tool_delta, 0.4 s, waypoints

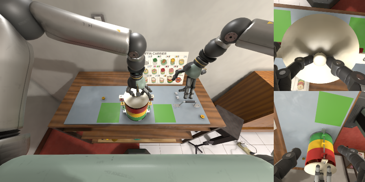R 243 414 374, -37 93 -4, 25 6 -97, 69, tips 0 -44 145, 23 103 129, 0 42 147, -23 102 129. L -2 454 328, 0 100 1, -100 0 -2, 20, tips 0 21 145, 23 -79 145, 0 -17 146, -23 -88 141. Base. Head 0 52. Camera 698, 0 79 61, 100 0 0

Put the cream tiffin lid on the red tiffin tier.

R500500500500500500501t500500500i500500500m500500500r500500500 L501500507500500500485t500491497i500500500m500512496r500500499 B500500500 E501500
